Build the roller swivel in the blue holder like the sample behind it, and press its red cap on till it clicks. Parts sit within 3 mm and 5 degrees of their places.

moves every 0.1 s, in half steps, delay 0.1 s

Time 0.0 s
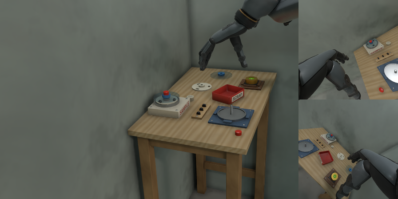C524 R613582600500600500403500526096t517487622i529606624m506607625r482607621e711484584 L548587502500600500596500474096t517513622i529394623m506393625r482393621e596521408

hold
B505500506
B516500520
L496502500 B530501539
R486504498 L488508497 B542502554
B549503561
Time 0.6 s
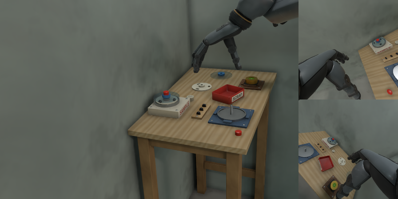C524 R596581595499600499402499518096t517487622i529606624m506607625r482607621e699484586 L539585492499600499598501481096t517513622i529394623m506393625r482393621e593521404

B548503560
L501498496 B543502552
B532501537
L513492503 B518501520
R511496504 L509494506
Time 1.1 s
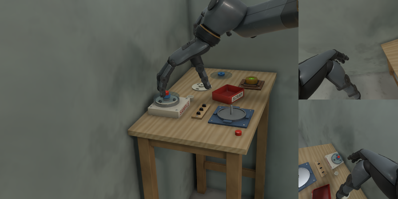C524 R550582575501600500400501499096t517487622i529606623m506607625r482607621e652484588 L514587463501600500600499500096t517513622i529394623m506393625r482393621e587521387

R511496506 L509494506
hold
R500500500
hold
hold
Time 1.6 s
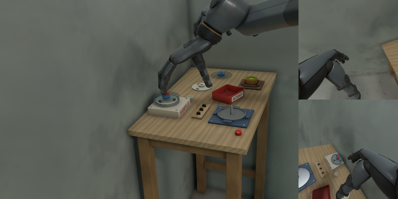C524 R551582576500600500400500499096t517487622i529606623m506607625r482607621e650484587 L515586464500600500600500500096t517513622i529394623m506393625r482393621e587521386

hold
L502498502
hold
hold
hold
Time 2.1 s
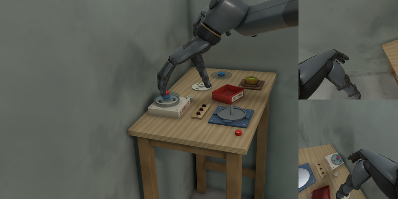C524 R551582576500600500400500499096t517487622i529606623m506607625r482607621e650484587 L515586464500600500600500501096t517513622i529394623m506393625r482393621e587521386

L500496500
Re499504515 L500488500e500488500
R502502500e499504525 L502480500e500480500
R500502502e497504527 L502476500e500476500
Re497504525 L500474500e500472500
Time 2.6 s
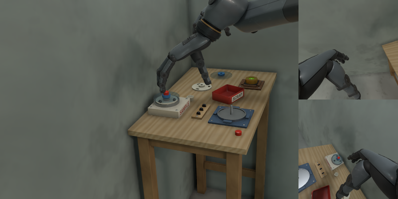C524 R551582575500600500400500499096t517487622i529606623m506607625r482607621e650484590 L515583463500600500600500501096t517513622i529394623m506393625r482393621e587519386

Re497504527 L498470500e500468500
Re495502527 L500466500e500464500
Re493500528 L502462500e500462500
Re493500526 L502458500e500460500
Re492502524 L500458500e500460500
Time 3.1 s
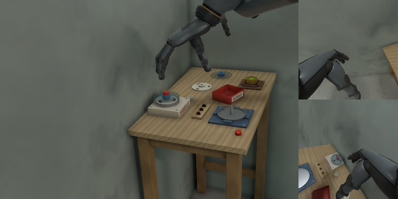C524 R551582575500600500400500499096t517487622i529606623m506607625r482607621e649485597 L515574463500600500600500501096t517513622i529394623m506393625r482393621e587510386

Re492500522 L500458500e500458500
Re492498520 L500460500e500458500
Re493500518 L500462500e500460500
Re495500515 L500462500e500462500
Re496498511 L500464500e500464500
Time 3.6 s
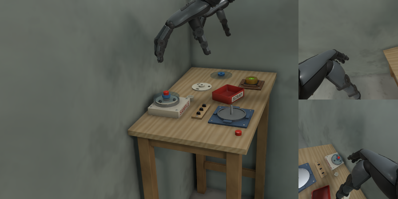C524 R551582575500600500400500499096t517487622i529606623m506607625r482607621e647485603 L515562463500600500600500501096t517513622i529394623m506393625r482393621e587498386

Re496498509 L500468500e500468500
Re498498509 L500474498e500474500
R500498500e497498507 L500478500e500478500
Re499498504 L500484500e500484500
R502500500 L500488500e500490500
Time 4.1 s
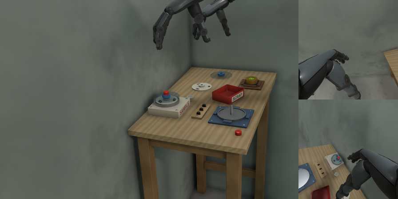C524 R551582575500600500400500499096t517487622i529606623m506607625r482607621e645485605 L515555463500600500600500501096t517513622i529394623m506393625r482393621e587490386

hold
R500498500
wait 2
Rm500499500
Rm500488501r501494501
Rm500457489r503467498
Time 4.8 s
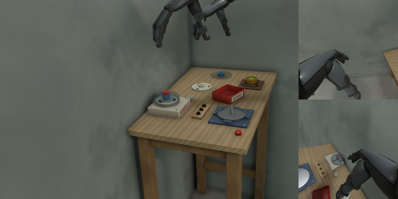C524 R551582575500600500400500499096t517487622i529606623m506606625r482607621e645484606 L515554463500600500600500501096t517513622i529394623m506393625r482393621e587489386

Ri500499500m500442465r505439475
Rm500457456r504446454
Rm500481467r502471452
Rr500493474
Rm500498493
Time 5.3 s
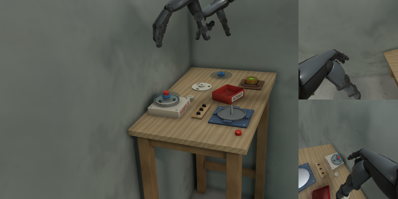C524 R551582575500600500400500499071t517487622i529605624m506545581r487541574e645484606 L515554463500600500600500501096t517513622i529394623m506393625r482393621e587489386

Rm500499495r500500495
R498510509500502500500t500505501i499490501
R496534529500508500500t500510502i499485501
R493556548500516500500t500511501i499485497
R490572563500522500500t500511499i499487489
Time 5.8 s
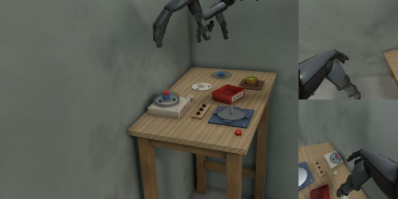C524 R550587580500600500400500503057t517494623i528592625m506543575r487540567e645487606 L515554463500600500600500501096t517513622i529394623m506393625r482393621e587489386

R489582571500524500500t500511494i499487485
R488582572500526500500t500513487i499489489
R487580570502528502500t500512486i499490495
R489580569502530502500t500510490i500497499
R489582569500530500500t500508496i500499499
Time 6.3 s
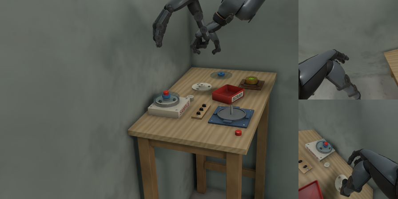C524 R547609599500600500404500528028t517514610i526573609m506543575r487540567e644508608 L515554464500600500600500501096t517513622i529394623m506393625r482393621e587489386

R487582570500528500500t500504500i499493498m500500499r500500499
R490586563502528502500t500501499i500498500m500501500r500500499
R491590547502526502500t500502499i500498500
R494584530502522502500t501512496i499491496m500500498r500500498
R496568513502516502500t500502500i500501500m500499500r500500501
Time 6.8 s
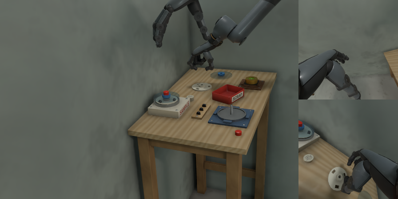C524 R544633615500600499414501551020t517521607i526569608m506544575r487540566e640531602 L515554464500600500600500501096t517513622i529394623m506393625r482393621e587489386

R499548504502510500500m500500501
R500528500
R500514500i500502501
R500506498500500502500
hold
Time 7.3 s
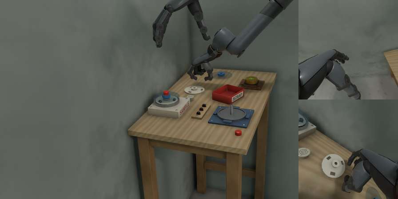C524 R544643616501600500417501556019t517522608i526570609m506544575r487540567e637542595 L515554463500600500600500501096t517513622i529394623m506393625r482393621e587489386

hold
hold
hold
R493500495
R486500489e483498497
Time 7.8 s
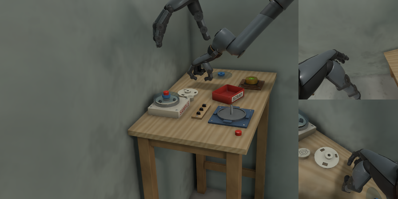C524 R544643616500600500417500556019t517522608i526570609m506544575r487540567e637542595 L515554463500600500600500501096t517513622i529394623m506393625r482393621e587489386

R474500481500498500500
R462498475500496500500
R459500469500496500500
R464498472500496500500
R474498481
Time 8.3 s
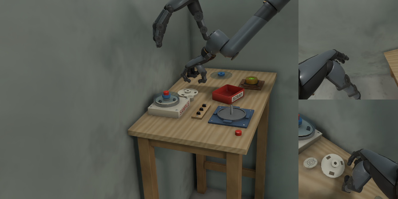C524 R535643609500600500416500554019t517522608i526570609m506544575r487540567e631544592 L515554463500600500600500501096t517513622i529394623m506393625r482393621e587489386

R484498491
hold
hold
hold
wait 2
R495500495
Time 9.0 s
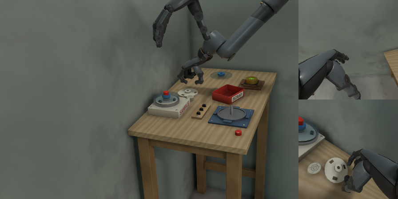C524 R533643607500600500416500554019t517522608i526570609m506544575r487540567e628545590 L515554463500600500600500501096t517513622i529394623m506393625r482393621e587489386

R488500490500498500500
R481500485
R478500484500498500500
R482500483
R488498490
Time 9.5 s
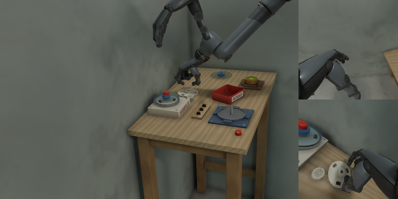C524 R528643604500600500415500552019t517522608i526570609m506544575r487540567e625546588 L515554463500600500600500501096t517513622i529394623m506393625r482393621e587489386

R495500497
hold
hold
hold
hold
R502516498
